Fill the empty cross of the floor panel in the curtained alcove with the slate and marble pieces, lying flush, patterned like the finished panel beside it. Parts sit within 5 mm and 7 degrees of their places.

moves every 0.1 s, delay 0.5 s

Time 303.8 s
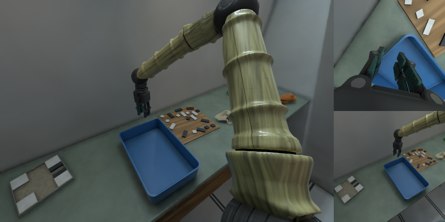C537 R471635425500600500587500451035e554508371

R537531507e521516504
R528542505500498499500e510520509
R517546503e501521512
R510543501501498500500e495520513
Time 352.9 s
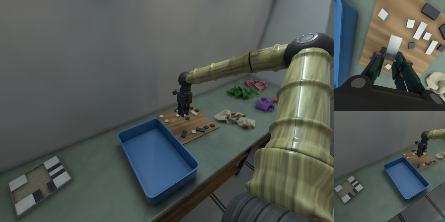C537 R527644432501600500579499561025e610532363

R454498468499498501500e467486507
R452497466e464486507
R452498466500498500500e461487507
R453499467e460488506
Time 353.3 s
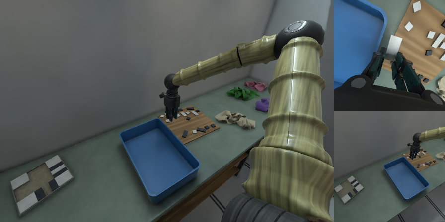C537 R507640418501600501578499563025e598523368

R453500468500498501500e458489505
R453500468e457490504
R453499467500498501500e456491503
R453499467e456492502
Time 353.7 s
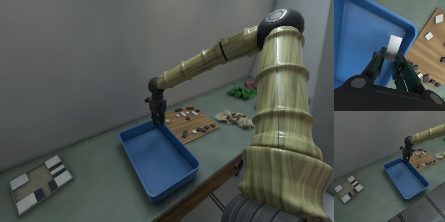C537 R490639406501600500576499565025e587517370

R453500467499498501500e454493500
R454500468e454495498
R454500468500498500500e454496497
R453499468e454497496
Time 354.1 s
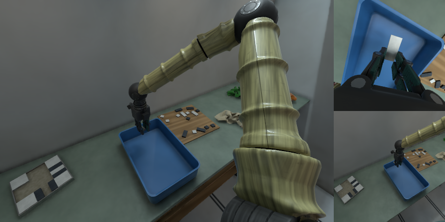C537 R469640392501600500575499567025e567512372

R453500468500498501500e453498494
R453500468e454499492
R454500468500498501500e454500491
R454501467e454502490
